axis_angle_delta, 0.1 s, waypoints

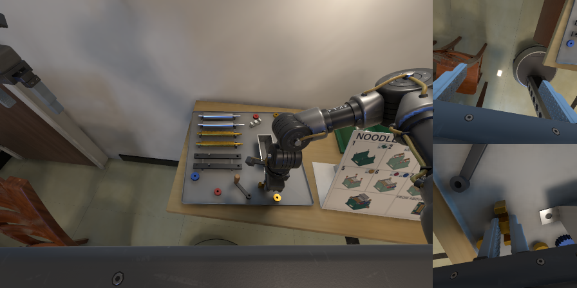R 380 -190 29, 0 0 -100, 100 -9 0, 15. L 420 400 396, 0 0 -100, -17 -98 0, 110. Base. Head 0 56. Camera 122 0 674, 57 0 -82, -1 -100 0

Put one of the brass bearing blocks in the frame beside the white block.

right position: 2.0 -2.2 5.6; rotation: 0.13 -0.01 -0.99 7.2; gripper: 0.0
left position: 0.0 0.1 0.0
